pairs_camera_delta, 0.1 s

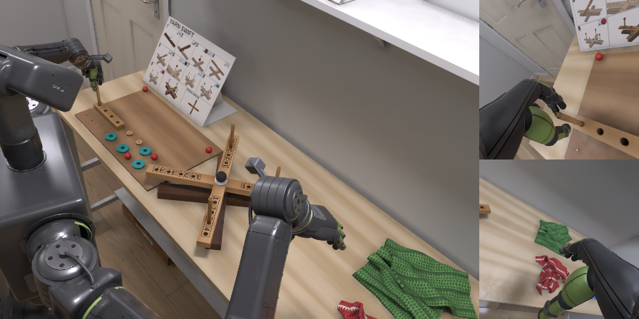R 125 167 809, -9 73 67, 89 -24 39, 96, tips 15 -12 123, 21 106 124, 4 106 125, -13 107 122, -28 104 102. L -544 -285 1567, -10 73 67, -2 68 -74, 25, tips 15 -27 125, 24 -67 126, 6 -67 125, -10 -40 66, -21 -39 59. Base. Camera 1023, 9 -73 -67

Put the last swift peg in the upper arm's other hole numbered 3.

R: position x=+0 y=+0 z=+0 rotation rx=+0.0 ry=+0.0 rz=+0.1 | L: position x=+0 y=+1 z=+1 rotation rx=+0.0 ry=+0.0 rz=+0.0 grip=+1 thumb thumb_x=+0 thumb_y=+0 thumb_z=+0 index index_x=+0 index_y=+0 index_z=+0 middle middle_x=+0 middle_y=+0 middle_z=+0 ring ring_x=+0 ring_y=+0 ring_z=-1 little little_x=+0 little_y=+0 little_z=+0 | base forward=+0 left=+0 turn_left=+0.0
